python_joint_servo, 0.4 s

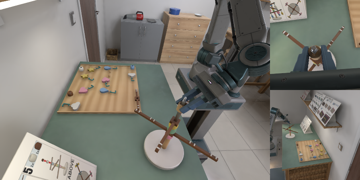R joints -33 22 42 107 113 -60 107, 389 432 291, 67 3 -74, 4 -100 -1, 24. Torso joints 543. Base. Camera 587 721 597, -10 -76 -64, -99 6 8
arm.servo_j([-0.579, 0.384, 0.731, 1.866, 1.978, -1.044, 1.869])
arm.gripper.move(0.024)
torso.move(0.543)
base.move(0.000, 0.000, 0.000)

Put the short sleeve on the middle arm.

arm.servo_j([-0.620, 0.459, 0.685, 1.929, 1.866, -1.000, 2.013])
arm.gripper.move(0.000)
